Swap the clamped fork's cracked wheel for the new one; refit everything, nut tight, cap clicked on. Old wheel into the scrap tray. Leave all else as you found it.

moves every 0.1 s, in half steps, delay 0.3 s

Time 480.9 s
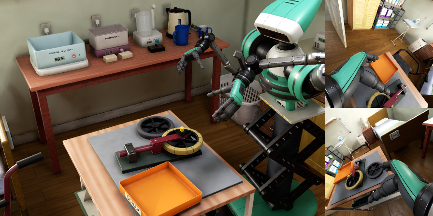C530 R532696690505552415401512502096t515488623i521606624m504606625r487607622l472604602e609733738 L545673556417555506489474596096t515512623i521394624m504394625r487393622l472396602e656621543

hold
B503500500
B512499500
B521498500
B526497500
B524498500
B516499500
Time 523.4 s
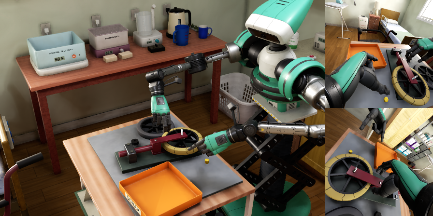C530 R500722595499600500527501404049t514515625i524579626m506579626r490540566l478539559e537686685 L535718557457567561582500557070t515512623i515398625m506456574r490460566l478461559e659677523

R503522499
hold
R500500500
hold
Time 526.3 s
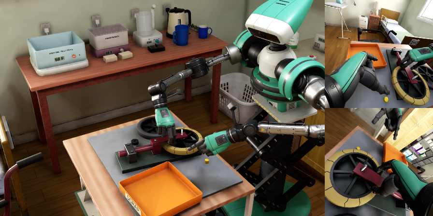C530 R504736594499600500534500406042t515518625i524575626m506575626r490540566l478539559e539692684 L535718557457567561582500557071t515512623i515397624m506456574r490460566l478461559e659677523

Ri499498499m500499499
Rt500509498i499493498m500496498r500500499
Rt501518495i498489496m499492496r500500497l501501498
R501496503t502525493i498485496m499487496 Lt500491502i500503501
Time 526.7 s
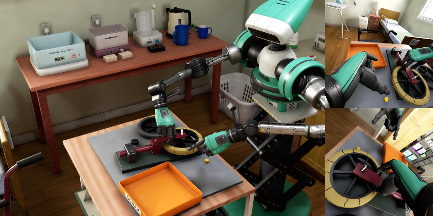C530 R504736594499600500534500406033t515522625i524569627m506570626r490540566l478539559e539692684 L535718556457567561582500557071t515512623i515396624m506456574r490460566l478461559e659677523

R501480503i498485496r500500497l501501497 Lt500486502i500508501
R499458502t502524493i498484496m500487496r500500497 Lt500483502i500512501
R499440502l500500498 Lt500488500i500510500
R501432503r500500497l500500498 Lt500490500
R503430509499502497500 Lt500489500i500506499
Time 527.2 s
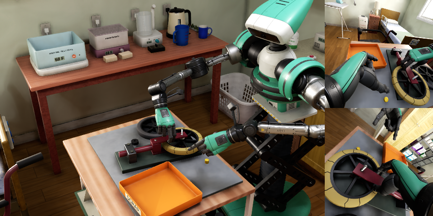C530 R504735594500600500534501406031t515524624i524569626m506570625r490540563l479540557e539692684 L535718556457567561582500557062t515505624i515400626m506456574r490460566l478461559e659677523

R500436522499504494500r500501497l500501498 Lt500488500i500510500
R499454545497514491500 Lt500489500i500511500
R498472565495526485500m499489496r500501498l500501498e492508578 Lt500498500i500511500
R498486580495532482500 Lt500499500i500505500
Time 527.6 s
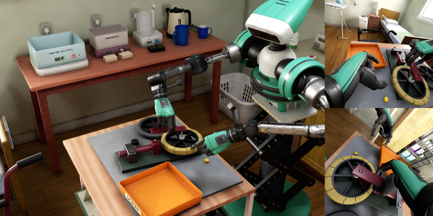C530 R504722595500600500534500406030t515523624i524569626m507569625r490540560l479540555e538687685 L535718557457567561582500557042t515490625i515411626m506456574r490460566l478461559e659677523

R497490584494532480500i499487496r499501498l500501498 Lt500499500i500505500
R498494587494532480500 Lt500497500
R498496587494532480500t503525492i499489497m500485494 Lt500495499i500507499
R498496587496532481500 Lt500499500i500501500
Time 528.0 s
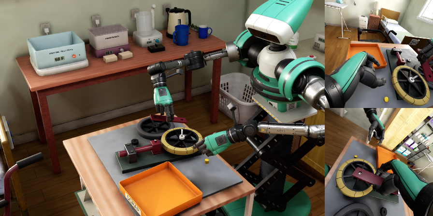C530 R503716606508600497518495402029t515523624i524567626m506569625r490541558l478541552e537688699 L535718557457567561582500557027t515483625i515424626m506456574r490460566l478461559e659677523

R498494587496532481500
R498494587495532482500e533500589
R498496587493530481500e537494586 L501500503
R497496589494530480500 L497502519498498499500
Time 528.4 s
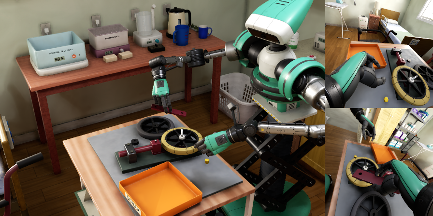C530 R504715624521597489494490401027t516525624i524564625m506570626r490542556l478542551e540692718 L535718557457567561582500557021t515479624i516429625m506456574r490460566l478461559e659677523

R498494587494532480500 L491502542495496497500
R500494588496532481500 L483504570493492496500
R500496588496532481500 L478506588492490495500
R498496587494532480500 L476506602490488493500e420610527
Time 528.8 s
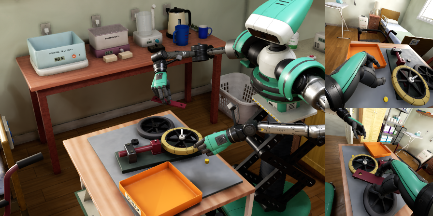C530 R503714641530593479471488405027t516525624i524564625m507570626r490542556l478542551e548692736 L535718558457567560582500558023t515480625i516427626m506456574r490460566l478461559e658678523

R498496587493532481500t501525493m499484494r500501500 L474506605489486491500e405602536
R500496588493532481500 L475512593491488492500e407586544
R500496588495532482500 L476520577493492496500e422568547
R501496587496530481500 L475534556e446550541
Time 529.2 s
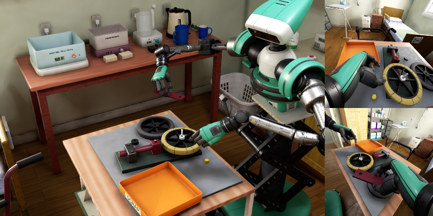C530 R503713659536588468448491415027t516525624i524564625m507570626r490542556l478542551e559688750 L531720574456572554578500563023t515480625i516427626m506456574r490460566l478461559e647696526

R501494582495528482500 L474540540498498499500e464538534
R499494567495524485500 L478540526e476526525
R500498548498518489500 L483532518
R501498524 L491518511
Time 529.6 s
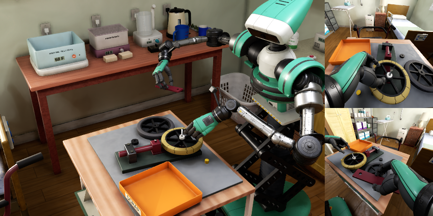C530 R503713676539581456429495430027t516524625i524564625m506569626r490543556l478542551e571678762 L525724591456576548574500567023t515480625i516427626m506456574r490460566l478461559e631711535

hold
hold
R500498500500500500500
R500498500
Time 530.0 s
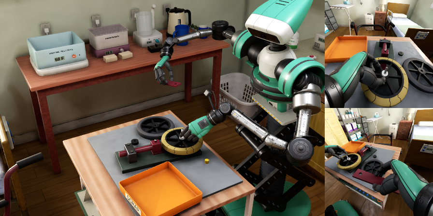C530 R503712687538577449420500440027t515524625i524564625m506569626r490543556l478542551e577670766 L522731595456577547574500568023t515480625i516427626m506456574r490460566l478461559e627715539

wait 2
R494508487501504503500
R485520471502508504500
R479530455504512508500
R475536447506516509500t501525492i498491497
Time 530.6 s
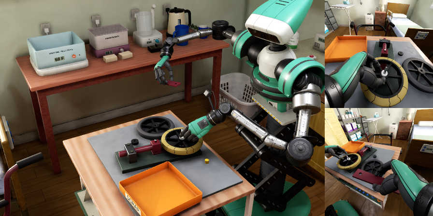C530 R503712687539577449420500440027t515524625i524564625m506569626r490543556l478542551e577670766 L522731595456577547574500568023t515480625i516427626m506456574r490460566l478461559e627715539

R474538445506518509500
R474538445506518509500
R474538445505518511500
R474540445505518511500
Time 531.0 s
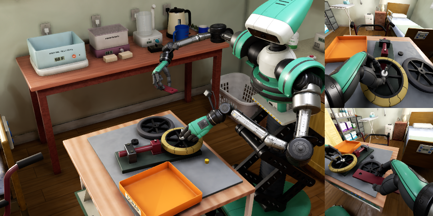C530 R499718679531580448416498446027t515524625i524564625m506569626r490543556l478542551e574675764 L522731595456577547574500568023t515480625i516427626m506456574r490460566l478461559e627715539

R474540445506516509500
R472538444506516509500
R472538444507518512500
R474538445505518511500
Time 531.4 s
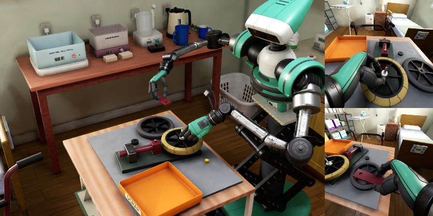C530 R493726667519584449410494457027t515525624i523564625m506570626r490543556l478542551e569683760 L522731595456577547574500568023t515480625i516427626m506456574r490460566l478461559e627715539

R479538455504514508500
R486538470504510505500
R493540486502506504500e494516487
R496538495
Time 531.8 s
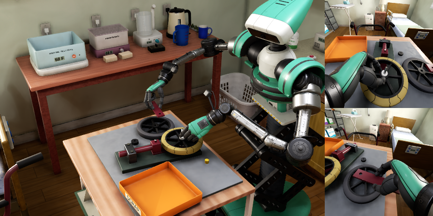C530 R487734656508587451406490467027t515525624i523564625m506570626r490543556l478542551e562692752 L522731595456577547574500568023t515480625i516427626m506456574r490460566l478461559e627715539

R497528501
R502522501
R502512501
R500508500t500519495i500493498m500487495
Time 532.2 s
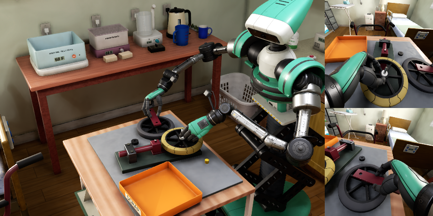C530 R485742651503587452405487471027t515525624i523564625m506570626r490543556l478542551e560696748 L522731595456577547574500568023t515480625i516427626m506456574r490460566l478461559e627715539

R500504500t500507499i500498500m500496499
Rt500499500i500501500m500501500
Rt500499500i499502500m500501500
Rt500498500i500503500m500502500
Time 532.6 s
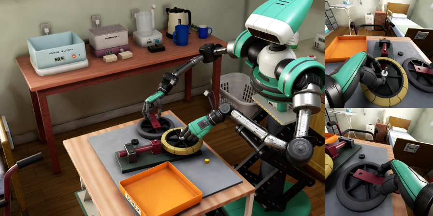C530 R485746651503587452405487471027t515525624i524564625m506570626r490543556l478542551e560698748 L522731595456577547574500568023t515480625i516427626m506456574r490460566l478461559e627715539

Rt500498500i500503500m500502500
Rt500495499i500507500m500505499r500499501l500499501
Rt500491500i500513500m500509499r500499504l500500503
Rt500493500m500506499l500499504
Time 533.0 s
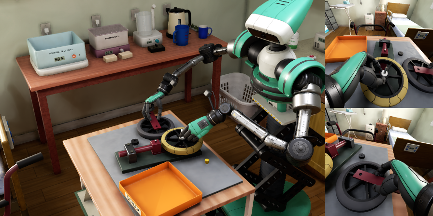C530 R485746651503587452405487471032t515522625i523566626m506572626r490543556l478542551e560698748 L522731595456577547574500568023t515480625i516427626m506456574r490460566l478461559e627715539

Rr500499507l501498506
hold
Rr500499505l500499502
R500498500503500499500r500500502l500500502
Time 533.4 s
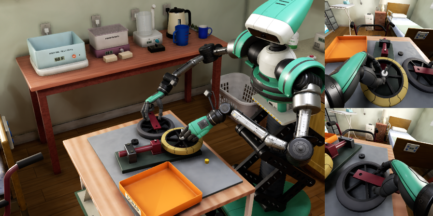C530 R485746651503587452405487471049t515515625i523577626m506580626r490542559l478542554e560698748 L522731595456577547574500568023t515480625i516427626m506456574r490460566l478461559e627715539

R502494497514502500500r500500502
R503488492528502501500r500500501
R501484491535504501500
R501486491538504501500
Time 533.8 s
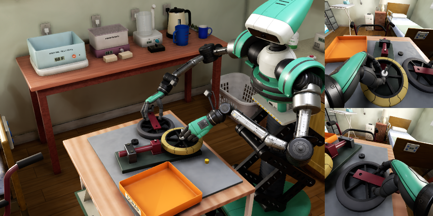C530 R485746652503588452405488471051t515514625i523580626m506580625r490540565l478540558e560698747 L522731595456577547574500568023t515480625i516427626m506456574r490460566l478461559e627715539

R501486491538504501500
R501486491538504501500t500501500
R500486493535504501500
R502488494531502501500l501499500
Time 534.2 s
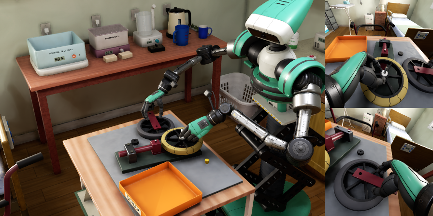C530 R485744651502596472405493471051t515514625i523580626m506580625r490540566l478540559e556698743 L522731595456577547574500568023t515480625i516427626m506456574r490460566l478461559e627715539

R502494497521500502500
hold
hold
R500498500
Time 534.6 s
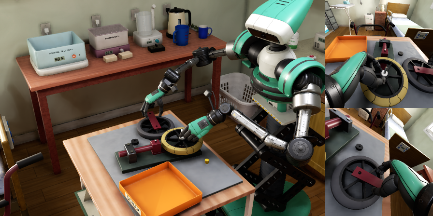C530 R485742650500600496404499472050t515514625i523580626m506580625r490540566l478539559e550698734 L522731595456577547574500568023t515480625i516427626m506456574r490460566l478461559e627715539

hold
hold
hold
R497512501t500503500i500499500m500499500
R497526501500496500500t501509499i500495499m500496499r500500498l500501499
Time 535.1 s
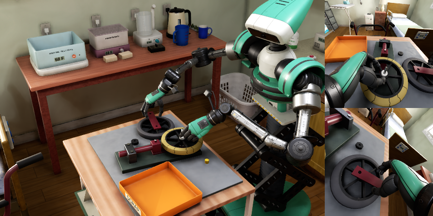C530 R485741650500600500404500472050t515514625i523580626m506580625r490540566l479539559e549698733 L522731595456577547574500568023t515480625i516427626m506456574r490460566l478461559e627715539

R497534501t500502500i500499500m500499500r500499500l500501500
R499528502t501509498i500494499m500495499r500500499l500500499
R500518500t500497500i500500501m500500501r500500501l500500501
hold
hold
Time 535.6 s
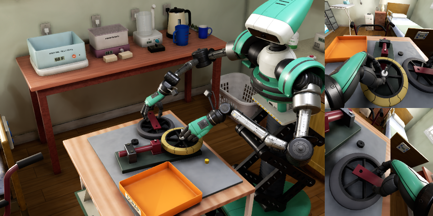C530 R484746650500600500404500470042t515520624i523576625m506577625r490540565l479539559e550699733 L522731595456577547574500568023t515480625i516427626m506456574r490460566l478461559e627715539

Rt500502501i500496500m500497500
Rt500505500i500493499m500494499
Ri500493499
Rt500505500i500494500m500495500
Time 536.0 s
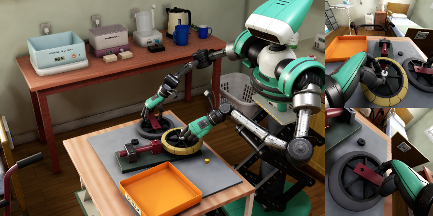C530 R484748650500600500404500471044t515518624i524576626m506577626r490540566l478539559e550700733 L522731595456577547574500568023t515480625i516427626m506456574r490460566l478461559e627715539

Rt500499500i501500500m500496500
Ri500501500m500496500
Rt500505499i500496499m500499499
Rt501516496i499491498m500495498r500500497l500500498
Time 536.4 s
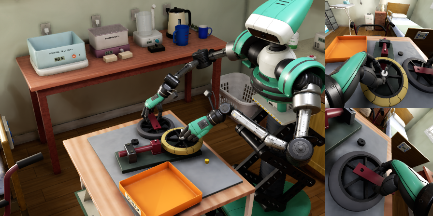C530 R484748650500600500404500471034t515522625i524570626m506571625r490540566l478539560e550700733 L522731595456577547574500568023t515480625i516427626m506456574r490460566l478461559e627715539

Rt502525494i498487497m500492497l501500497
Rt502525493m500490497r500500497
R500494500i498487497r500500497l501501497
R500478500m500489496r500500497
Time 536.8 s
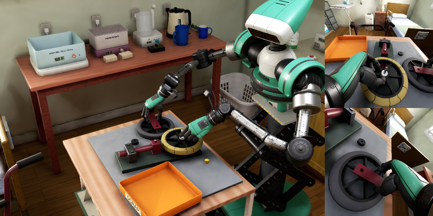C530 R484748650500600500404500471032t515523624i524569625m506570625r490540565l478539559e550700733 L522731595456577547574500568023t515480625i516427626m506456574r490460566l478461559e627715539

R502458501l500500498
R504440508498500499500r500500497l500500498e495474511
R508434517497498498500
R514436533486492493500
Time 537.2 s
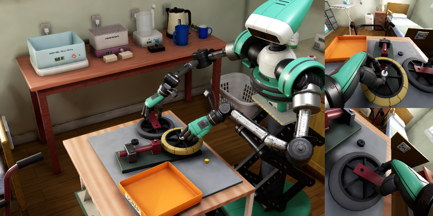C530 R484745650500600500404500470031t515524624i523569626m507569625r490540561l479540555e550700733 L522731595456577547574500568023t515480625i516427626m506456574r490460566l478461559e627715539

R523446549475486486500r500501498l500501498
R529452562469484485500
R530456567468482484500
R532458569468482484500r500501499l500501499
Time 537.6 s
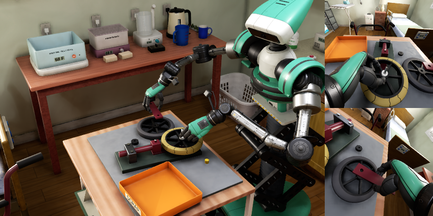C530 R487733655503600494405501467031t515524624i523569626m507569625r490540559l479540553e551694738 L522731595456577547574500568023t515480625i516427626m506456574r490460566l478461559e628715539

R530458567468482484500
R531458566468482484500
R530458567468484484500r499501499
R530458567468484484500
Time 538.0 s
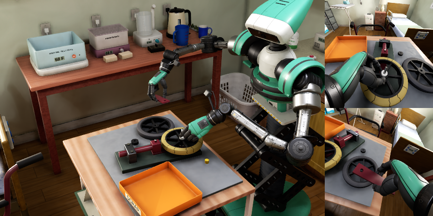C530 R493725667516595474410503456031t515523624i523569626m507569625r490541557l478542552e562686753 L522731595456577547574500568023t515480625i516427626m506456574r490460566l478461559e628715539

R528460566468484484500
R523466553473486487500
R515476539479490491500
R508488520
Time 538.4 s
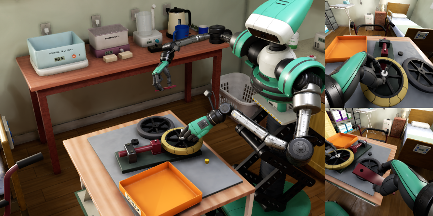C530 R500716680531584456417502445031t515524624i523569626m507569625r490542556l478542551e573676763 L522731595456577547574500568023t515480625i516427626m506456574r490460566l478461559e628715539

R503494509497498498500
R502498501
hold
hold
